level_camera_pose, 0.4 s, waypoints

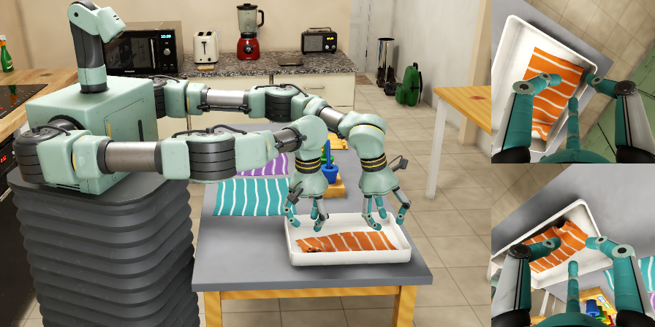R 141 637 1067, 5 100 5, -51 -2 86, 44, tips 0 -30 146, 26 15 147, -26 15 146. L 333 639 1069, 26 96 -3, 84 -24 -48, 44, tips 0 30 147, 26 -15 146, -26 -15 147. Base. Camera 739, -1 41 91, 100 3 0
R535659517505600505449498586044t500500500i500500500m500500500 L583660517526596497584476452044t500500500i500500500m500500500 B500500500

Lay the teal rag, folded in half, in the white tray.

R530658520504600505454497589088t500478500i519511500m480511500 L578658520523597497580480443087t500522500i519489500m481489500
